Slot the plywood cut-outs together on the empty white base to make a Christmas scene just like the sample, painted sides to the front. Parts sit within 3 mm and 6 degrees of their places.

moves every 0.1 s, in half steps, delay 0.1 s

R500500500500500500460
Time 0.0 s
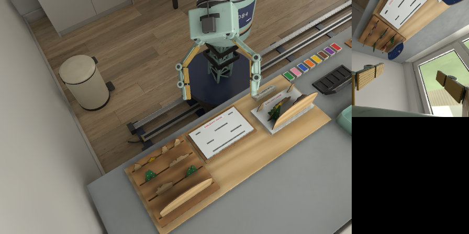C560 R521657355503558419594470482176e528495456

R499502498501502497460
R496504498501506494460
R491508497501512490500
R487512495500520483460
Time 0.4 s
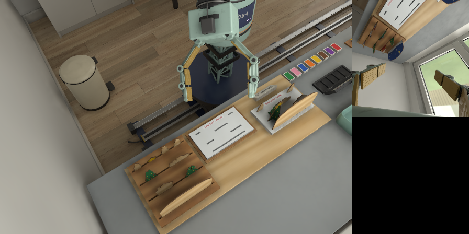C560 R520658355502559419592467479161e528495456

R483520492502528474460
R479526490503534469460
R474528491503540464460
R473528489501542463460
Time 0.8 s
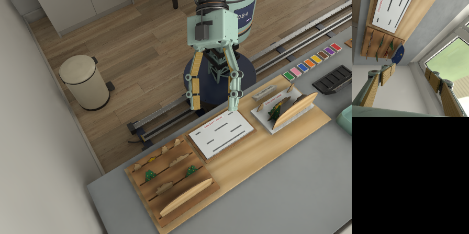C560 R516662353497560420578451461103e527497452

R474530491500544461460
R476530490499544462460
R476528490497544463460
R476530490498544465464
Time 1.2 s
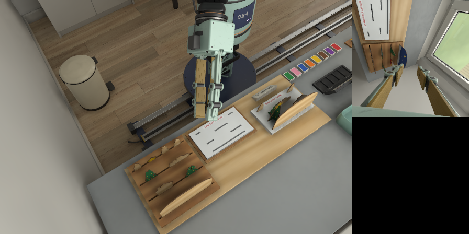C560 R511668351490561422546433442045e527501446

R477530491497544463500
R480530492497544463500
R480530492495544465500
R480530492494546466500
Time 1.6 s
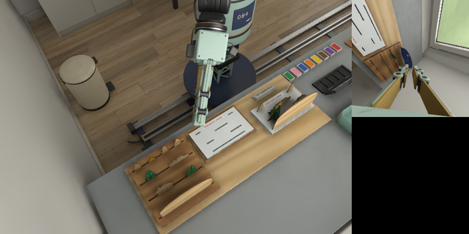C560 R507673349484563424512425435017e527505440

R480530492494546466500
R481530493494546466500
R483530492492546467500
R484530494489546466500
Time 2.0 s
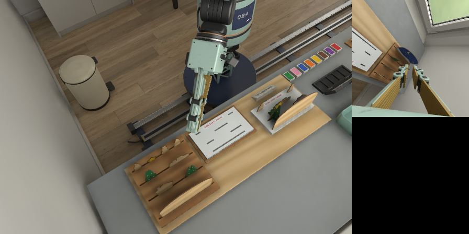C560 R502680347475565428468424443017e528510434

R486532493489544466500
R484530494489544466500
R487528495489546469500
R488530496489546469500
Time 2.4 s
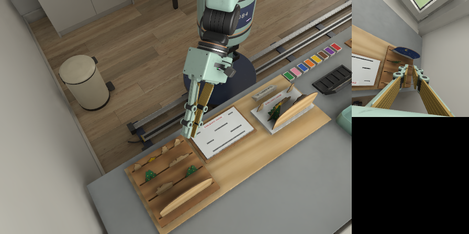C560 R499687346469566432435433465017e530515428

R489530495486546468500
R488530496486546468500
R489532495484546470500
R491530497485548471500
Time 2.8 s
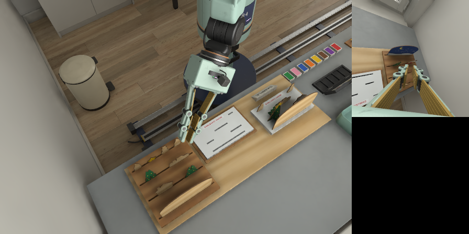C560 R497693345463567436414449496017e532520423

R492530498485548471500
R493532497483546471500
R493530497481546472500
R494532499482546473500
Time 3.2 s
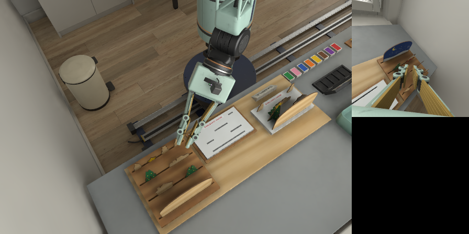C560 R495699344457569441410470531017e534525418

R494530499482546473500
R494530499480546475500
R497530499483540478500
R500530500489530483500
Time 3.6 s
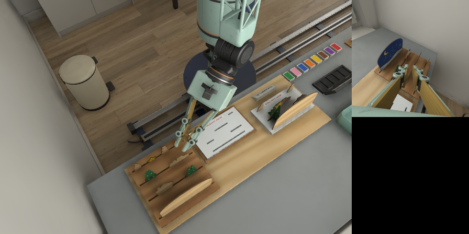C560 R494705344452570446419490558017e537530412

R497526499493518490500
R497524499499508496500
R498518501
hold
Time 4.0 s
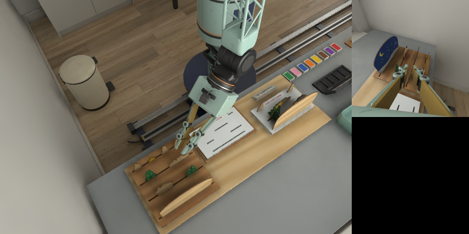C560 R494711344450571450429500570017e538535409

hold
R499502498500502500500
R498514497500510500500
R494528494500518500500
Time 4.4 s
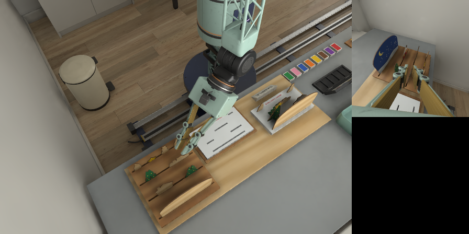C560 R493712344450571450430500571017e538536408

R489542491500528500500
R486550490500532500500
R488554489501524502500
R487550492
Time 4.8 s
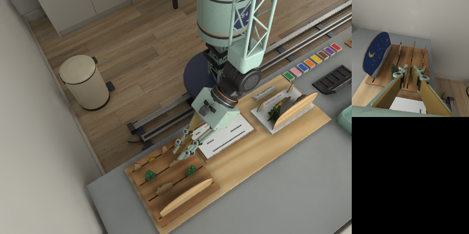C560 R491719342443571459442500582017e541544402

R490536492
R494518494
R499506498
hold
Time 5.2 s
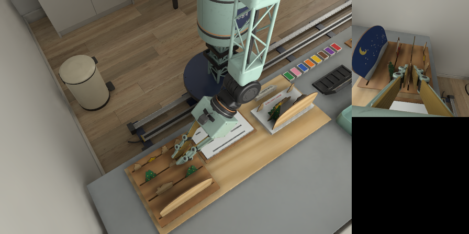C560 R489727341440571463446499584017e541551397

hold
hold
R500500500499500498484
hold
hold
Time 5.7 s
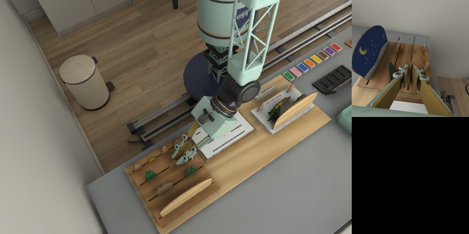C560 R489727341441571462446500584016e541552397

hold
hold
hold
R500492500
R500480500
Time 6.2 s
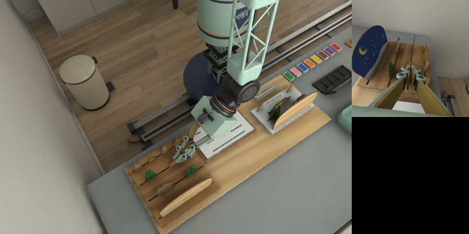C560 R489727341441571462446500584002e541551397

R501464502
R504450502500500500500
R518448517
R541456535
